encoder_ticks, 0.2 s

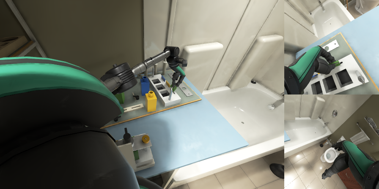R joints 97 73 -43 94 82 -107 16, 423 -420 512, 0 0 -100, 100 0 0, 96, tips 15 -12 123, 21 106 124, 4 106 125, -13 107 122, -28 104 102. L joints 60 38 -41 49 65 -77 -19, 590 372 92, -32 0 -95, -90 32 31, 0, tips 14 -39 123, 23 -52 126, 6 -54 125, -10 -43 56, -22 -42 51. Torso joints 354. Base. Head 50 42. Camera 68 64 557, 46 57 -69, 76 -65 -2
3153,2875,1554,3112,2978,836,2229,96,15,-12,123,21,106,124,4,106,125,-13,107,122,-28,104,102,2729,2484,1583,2602,2789,1177,1830,0,14,-39,123,23,-52,126,6,-54,125,-10,-43,56,-22,-42,51,354,0,0,2048,2612,2527

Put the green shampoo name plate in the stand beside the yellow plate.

3153,2875,1554,3112,2978,836,2229,96,15,-12,123,21,106,124,4,106,125,-13,107,122,-28,104,102,2718,2492,1588,2617,2792,1185,1834,0,19,-74,105,19,-34,117,5,-36,115,-10,-43,56,-21,-41,52,354,0,0,2048,2611,2526
